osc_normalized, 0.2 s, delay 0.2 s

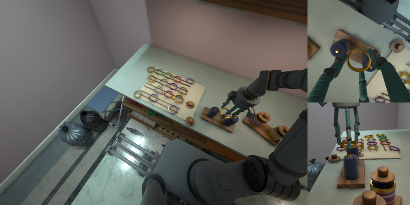R 468 -43 142, -1 1 -100, -94 34 1, 66. Base. Camera -2 201 788, 43 24 -87, 49 -87 0

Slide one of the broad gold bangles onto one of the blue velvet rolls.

[0.019, -0.119, -0.004, -0.001, -0.001, -0.009, 0.00, 0.000, 0.000, 0.000]
